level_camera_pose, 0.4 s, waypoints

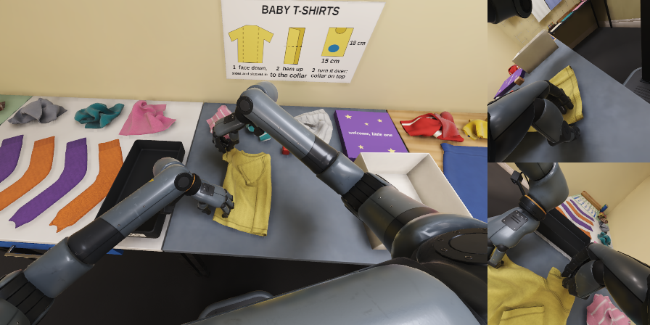R -56 530 465, 0 100 0, -100 0 5, 0, tips 17 42 121, 24 57 124, 6 55 124, -13 51 121. L -90 646 289, 1 100 -1, -100 1 6, 36, tips 17 -21 123, 26 -73 124, 6 -73 124, -15 -73 121. Base. Head -14 53. Camera 663, 0 79 61, 100 0 0
R486633366500600500400500505000t500500500i500500500m500500500r500500500 L478661322501600499400501506036t500500500i500500500m500500500r500500500 B500500500 E500500

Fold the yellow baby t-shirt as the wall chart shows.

R486633366501600501400501505000t504526487i499482493m500491496r500501500 L478662322501600500400501506029t500494499i500503500r500506500
